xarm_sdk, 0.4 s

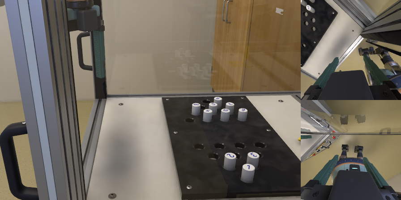R 282 40 392, 0 0 -100, 0 -100 0, 80. L 324 334 229, 0 0 -100, 0 -100 0, 80. Camera 834 -23 438, -62 68 -39, 74 67 0
right.set_servo_cartesian([281.8, 39.6, 392.2, -179.9, 0.0, 0.0])
right.set_gripper_position(850)
left.set_servo_cartesian([324.0, 334.3, 228.6, -180.0, 0.0, 0.1])
left.set_gripper_position(850)

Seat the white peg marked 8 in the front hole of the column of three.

left.set_servo_cartesian([327.9, 349.2, 223.7, -180.0, -0.1, 2.1])
left.set_gripper_position(744)
